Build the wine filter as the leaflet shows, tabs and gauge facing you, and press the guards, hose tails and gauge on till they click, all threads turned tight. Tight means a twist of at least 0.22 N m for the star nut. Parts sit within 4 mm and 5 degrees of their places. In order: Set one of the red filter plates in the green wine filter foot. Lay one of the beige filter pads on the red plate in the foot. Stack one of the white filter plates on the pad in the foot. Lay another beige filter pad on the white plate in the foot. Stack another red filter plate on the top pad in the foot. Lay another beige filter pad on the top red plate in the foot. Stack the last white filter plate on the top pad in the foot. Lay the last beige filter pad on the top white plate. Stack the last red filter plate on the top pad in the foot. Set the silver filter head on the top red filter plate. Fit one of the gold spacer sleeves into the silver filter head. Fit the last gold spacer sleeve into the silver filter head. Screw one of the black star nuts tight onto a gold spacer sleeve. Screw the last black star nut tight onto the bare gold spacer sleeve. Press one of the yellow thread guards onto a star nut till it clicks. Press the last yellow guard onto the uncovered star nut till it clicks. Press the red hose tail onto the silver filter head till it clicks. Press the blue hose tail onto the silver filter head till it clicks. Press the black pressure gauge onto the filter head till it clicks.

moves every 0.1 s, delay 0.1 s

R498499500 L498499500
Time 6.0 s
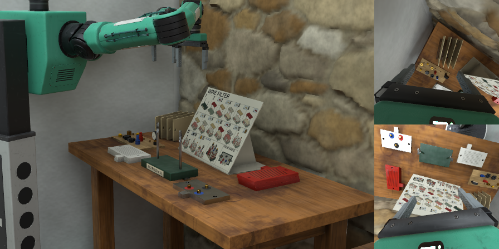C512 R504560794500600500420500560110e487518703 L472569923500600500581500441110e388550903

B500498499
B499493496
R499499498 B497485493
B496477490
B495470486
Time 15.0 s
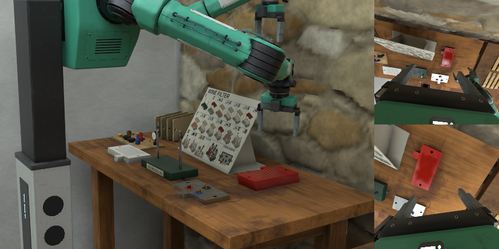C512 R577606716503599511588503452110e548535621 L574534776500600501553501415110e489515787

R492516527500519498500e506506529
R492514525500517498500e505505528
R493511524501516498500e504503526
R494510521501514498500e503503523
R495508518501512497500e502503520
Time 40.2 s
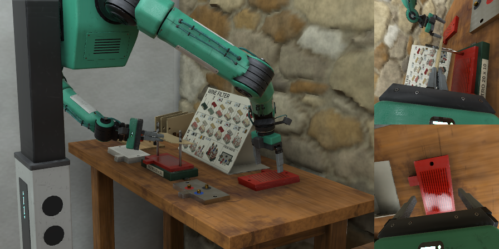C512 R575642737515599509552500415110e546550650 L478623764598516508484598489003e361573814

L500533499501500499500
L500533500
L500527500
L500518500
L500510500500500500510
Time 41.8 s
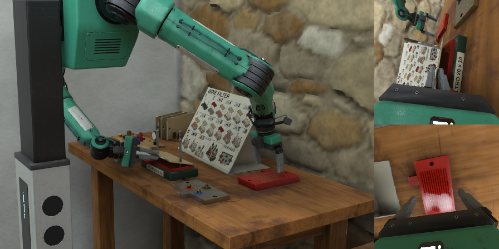C512 R575642737515599509552500415110e546550650 L472638763599515508486598490010e362576810

L494457504491499502500e486480519
L495459510481497505540e488476522
L493467517470494508540e487471524
L490474522461491511540e487467525
L489480524457489512540e489465526
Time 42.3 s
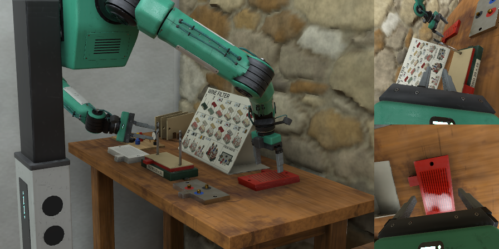C512 R575642737515599509552500415110e546550650 L469617768597525507480591464039e353564821

L489484524457486513540e491465525
L489494525458483514531e494468521
L488503525459481514500e496471518
L488511525460479515500
L487515525462476516500
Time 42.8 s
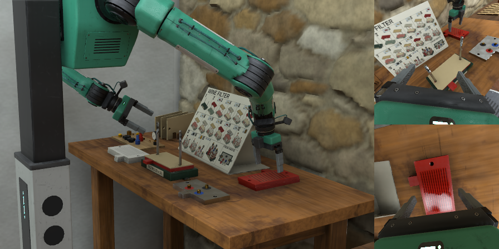C512 R575642737515599509552500415110e546550650 L463611780587550502481538409110e348546833

L487517525463474516500
L487517525465472517500
L487517525467470518500
L487516525469468518500
L486516525472466518500
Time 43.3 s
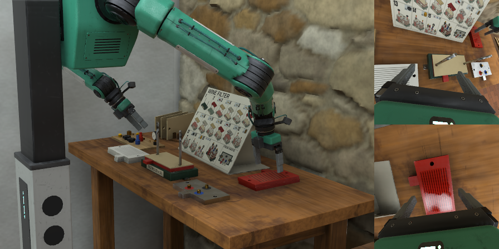C512 R575642737515599509552500415110e546550650 L456621796566575496533466412110e349536839

L486516524474465519500e510493508
L486516524476464520500
L486515525478462520500
L486515524481461520500
L486514523483461520500
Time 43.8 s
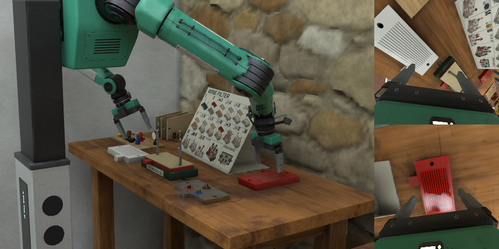C512 R575642737515599509552500415110e546550650 L450629808543590492584457467110e352532842

L486514523486461520500
L487514522489462520500
L490514516493470516500
L494512511496481510500
L496509505498490505500
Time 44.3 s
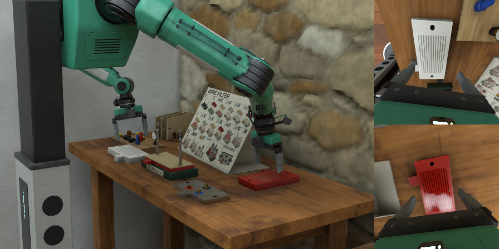C512 R575642737515599509552500415110e546550650 L443638822513598486589495546110e356538842

L498505501
hold
hold
L500499499
hold
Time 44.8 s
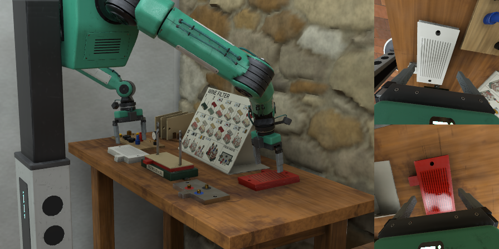C512 R575642737515599509552500415110e546550650 L442642824510598485585499553110e357540841

hold
hold
hold
hold
L500498498
hold
L500499499
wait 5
L497502497500500501500
L494506495
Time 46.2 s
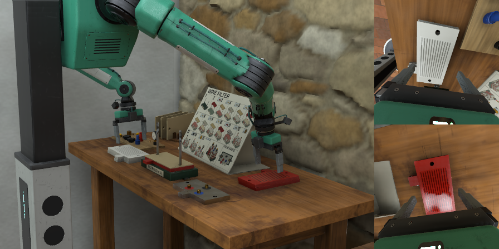C512 R575642737515599509552500415110e546550650 L442641824510598485585499553110e357540841

L492513495e502504499
L493519496
L496520497
L498517498
L499511499
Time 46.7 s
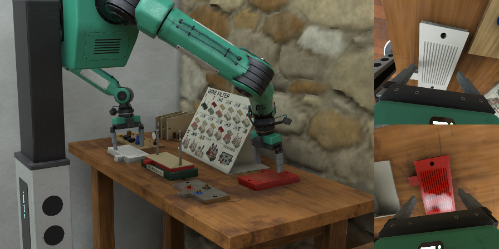C512 R575642737515599509552500415110e546550650 L439649822509598485585500553110e357543840

L499506499
hold
hold
L500499499500499500480
hold
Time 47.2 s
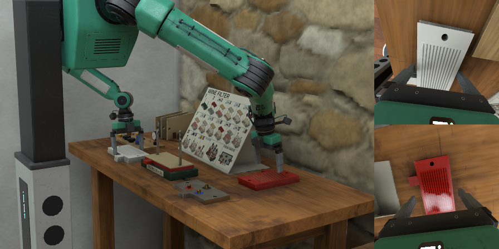C512 R575642737515599509552500415110e546550650 L439653822509598485585500553110e358545839

L500499499500500500500
hold
hold
hold
L500493499
L500485498
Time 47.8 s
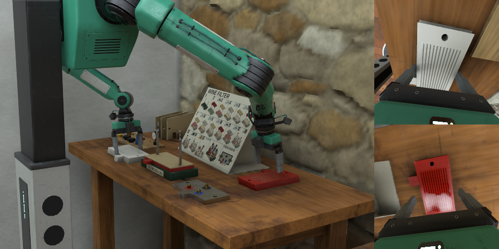C512 R575642737515599509552500415110e546550650 L439653822509598485584500554099e358545839

L501472496
L502460493
L505452489
L507449484499500501500
L508448482
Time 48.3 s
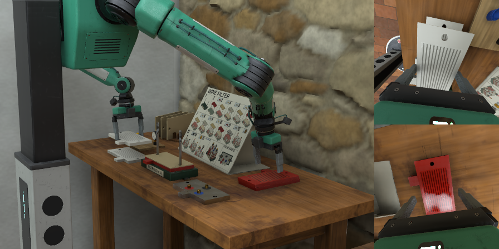C512 R575642737515599509552500415110e546550650 L441634819509598485584500554099e355537842

L509447481
L508449480499500501500
L509451479
L512461473499501502500e515506504
L517473465499501502500e524522501
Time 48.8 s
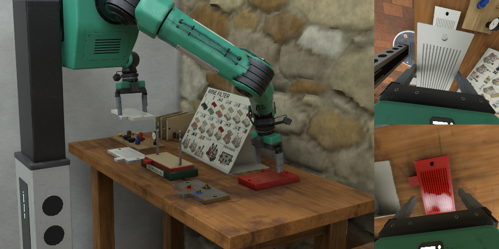C512 R575642737515599509552500415110e546550650 L446607809507598484584502554099e355530845

L521485457499500502500e533537496
L523494451498500502500e540545492
L524497449498500502500
L524498449498501502500
L524498450498501502500
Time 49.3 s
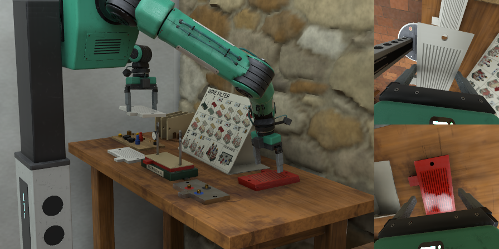C512 R575642737515599509552500415110e546550650 L458602785503598481584508553099e373548842

L523499451499500502500
L521499457499500501500
L516502465
L509505480
L503506491
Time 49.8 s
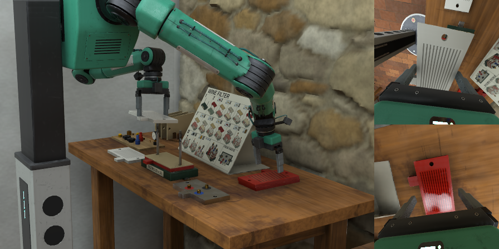C512 R575642737515599509552500415110e546550650 L469603763500598480585511552099e396567831

L499505498500500500500
L499503499
L499501500
hold
hold
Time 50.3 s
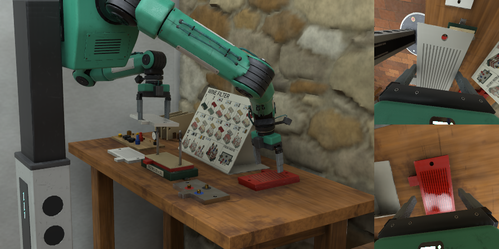C512 R575642737515599509552500415110e546550650 L469605762500598480585511552099e397569829

hold
hold
hold
L499499500
hold
hold
hold
L498499499
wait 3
L506500504e505496503
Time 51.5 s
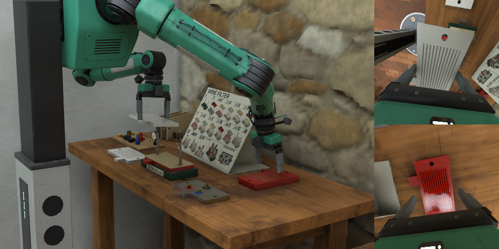C512 R575642737515599509552500415110e546550650 L469605762500598480585511552099e397569829

L513501510
L522502516500499500500
L528504520
L524506517
L515506511
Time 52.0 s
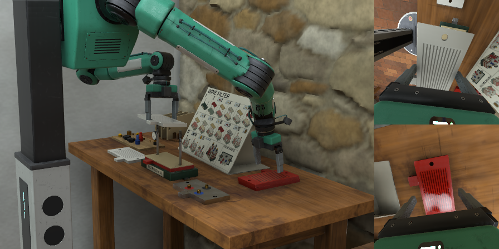C512 R575642737515599509552500415110e546550650 L478607768500598480584511553099e401567830

L506504505
L501502501
hold
hold
L499499500
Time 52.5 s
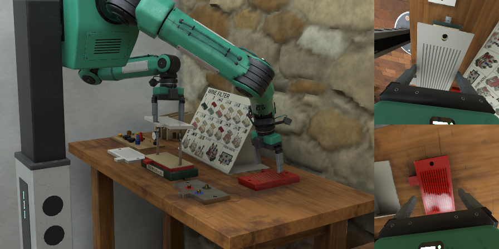C512 R575642737515599509552500415110e546550650 L482610771500598480584511553099e403567830

hold
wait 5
L500500500
L501501500
L500503499
L500504499
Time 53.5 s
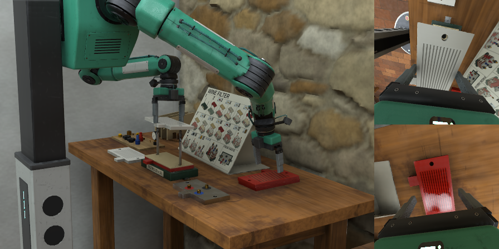C512 R575642737515599509552500415110e546550650 L483610772500598480584511553099e403567830

L499504499
L499503499
hold
L499500500
hold
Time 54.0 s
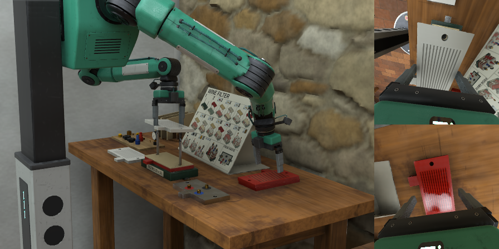C512 R575642737515599509552500415110e546550650 L483613771500598480584511553099e402568829

hold
L500505500
L501512500
L501517500e501502498
L501519501
L501515502
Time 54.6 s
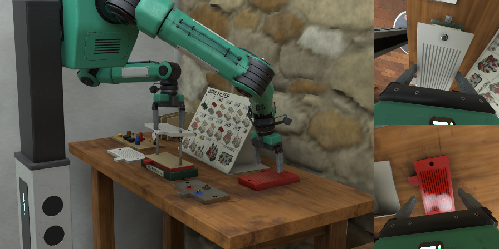C512 R575642737515599509552500415110e546550650 L483617771500598480584511553099e402569828

L501509502
L501504501
L502501501
hold
hold
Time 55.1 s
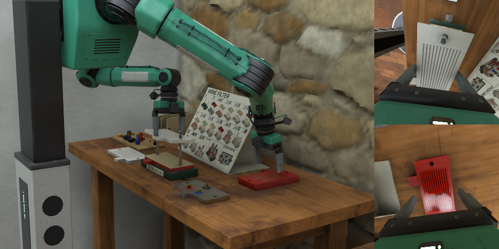C512 R575642737515599509552500415110e546550650 L483623771500598479584512553099e401570827

L501506501501500498500
L501516501502500497500
L500528501503500495500
L500537501504500494500
L499537501504500495500e494507492
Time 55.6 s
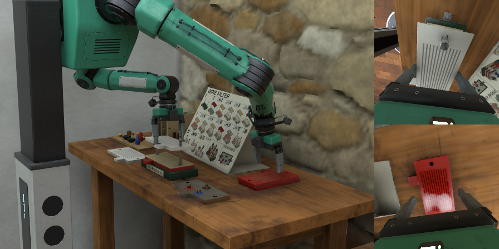C512 R575642737515599509552500415110e546550650 L483629771503598482584507554100e399572826

L499530500503500496500e497505494
L499518500
L499509500500500499510
hold
hold
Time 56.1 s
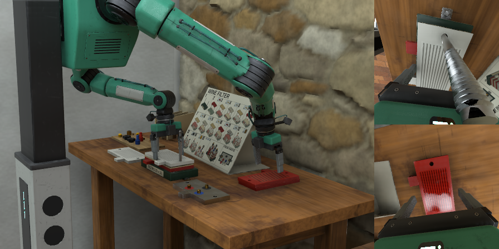C512 R575642737515599509552500415110e546550650 L483643771509599486584500554103e396574823

hold
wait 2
L499491499
L499481499
L499467500
L499455502500501500460
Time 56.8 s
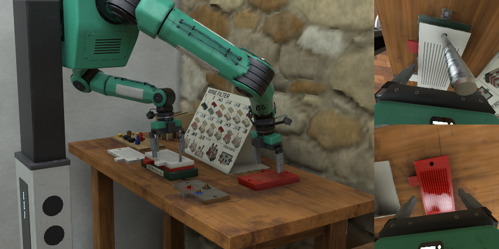C512 R575642737515599509552500415110e546550650 L483640771509599486584500554110e396574823

L500448508501502500460e507484517
L501448515502504499460e508479521
L502450524503506498460
L502454530504508498467
L502464537505509498500
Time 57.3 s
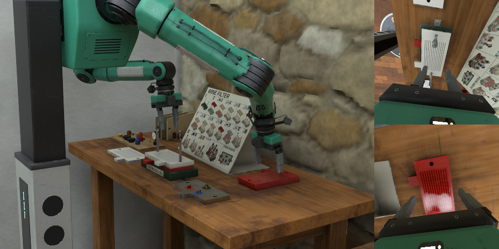C512 R575642737515599509552500415110e546550650 L483614778510599488587497549037e398565833

L502475544506511498500
L503486551507513497500
L504496556508514497500
L504501558509514497500e487476515
L504503558509514497500e488478513
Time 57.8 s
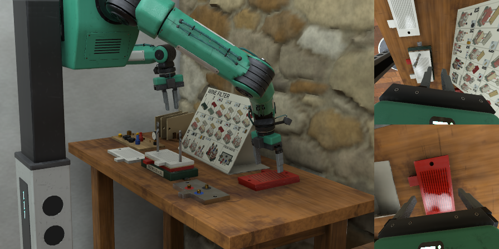C512 R575642737515599509552500415110e546550650 L485603803513599497595488528024e393551843

L504503557509514498500e490481510
L503503556509514498500
L504503557509514498500
L504503557509514499500
L504502558509514499500
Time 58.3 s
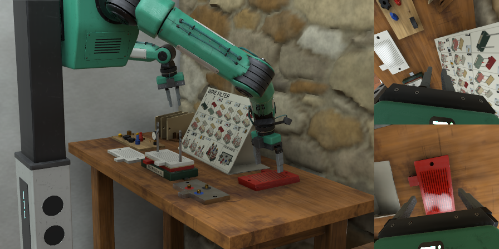C512 R575642737515599509552500415110e546550650 L488605834518598509598482500024e387541848

L504503557510513499500
L503503557510513500500
L504502556510514500500e506492504
L504503556510514500500
L504505556510513501500
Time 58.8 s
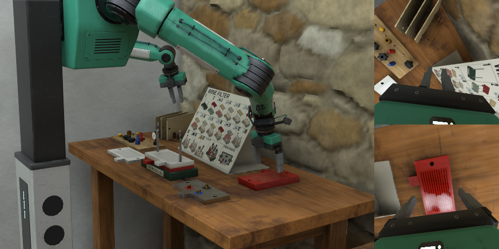C512 R575642737515599509552500415110e546550650 L490607866522595520595484472024e386536850

L504507555510513501500
L504508555511513501500
L504510554510512502500
L504511550510512502500
L503510538508509502500
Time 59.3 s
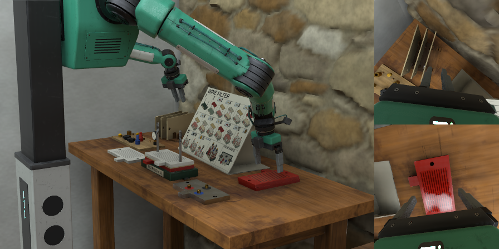C512 R575642737515599509552500415110e546550650 L492612897526591531585494447024e393537851

L501510524505506501500
L501508511503503500500
L500505502
L500502498
hold
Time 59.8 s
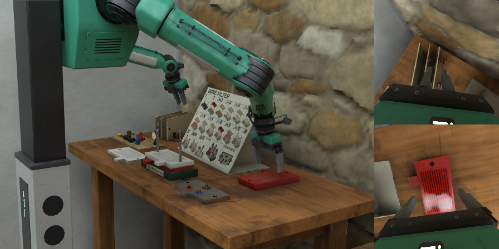C512 R575642737515599509552500415110e546550650 L493617910528589536579500439024e399539850

hold
hold
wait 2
L500498497
hold
hold
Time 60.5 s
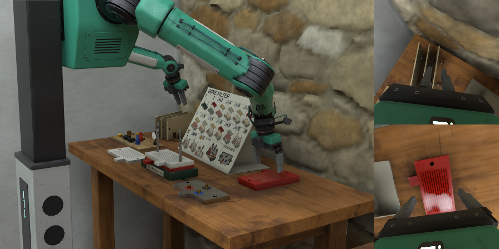C512 R575642737515599509552500415110e546550650 L494618909528589536579500439024e399539849

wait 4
L500503498e507500500
L499511498
L499521499
L500529499
L500529499
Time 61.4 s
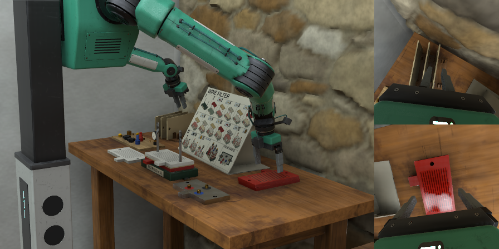C512 R575642737515599509552500415110e546550650 L494623909528589536579500439024e401541849

L499525498
L499516499
L499508499
L499502499
L499500498
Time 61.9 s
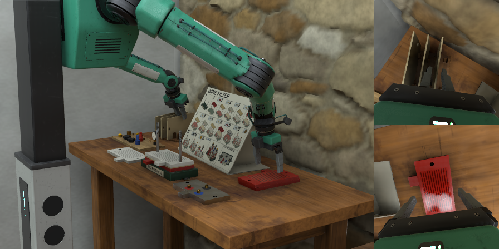C512 R575642737515599509552500415110e546550650 L494634910528589536579500439024e406546845

hold
L500498498500500500476
hold
hold
hold
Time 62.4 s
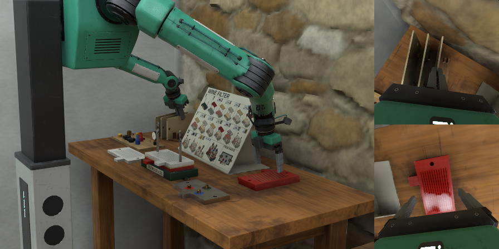C512 R575642737515599509552500415110e546550650 L494635909528589536579500439003e406546845

hold
hold
L499492499
L499483498
L499471498501501500500
L499462495501502500500
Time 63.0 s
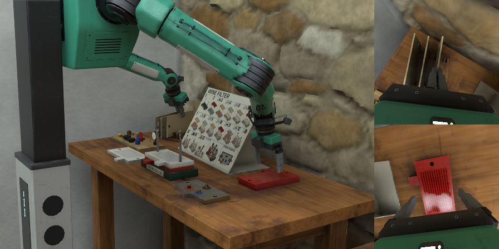C512 R575642737515599509552500415110e546550650 L494631909528589536579500439003e404545846

L498457487502506499500e479479512
L498456477503511498500
L497457466505516498500
L496458458506519498500
L496458455507521497500
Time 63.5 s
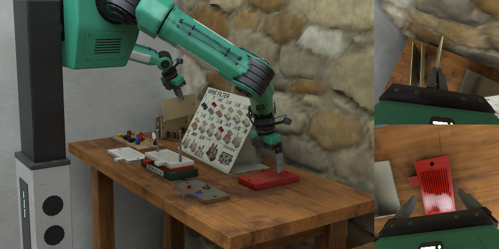C512 R575642737515599509552500415110e546550650 L493609898537586536566503425003e389534851

L497458454509521497500
L496459454509521497500
L496459453510521497500
L496461453511520496500
L496465452512520496500
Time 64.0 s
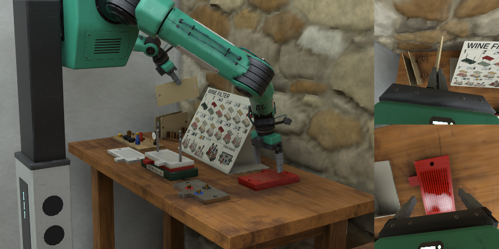C512 R575642737515599509552500415110e546550650 L491587874554577533534515407003e371523852

L496478449513521496500
L496491446515522495500
L495504443517522494500
L494511443519522494500
L494514442520521494500
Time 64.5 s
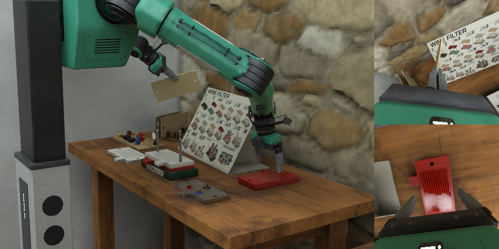C512 R575642737515599509552500415110e546550650 L488580846573563527500540408003e361518850

L494514441520520494500e500518495
L494513441521519493500
L494513442522518492500
L493513442523517492500
L493513442524516492500
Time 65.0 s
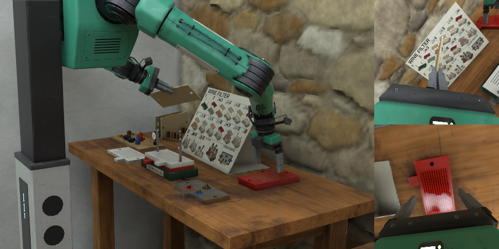C512 R575642737515599509552500415110e546550650 L485588815588544519478573435003e360529847

L493513441524515491500e506537485
L493513442524513491500e508538484
L493513442522511491500
L493513442519510492500
L492514444514507495500
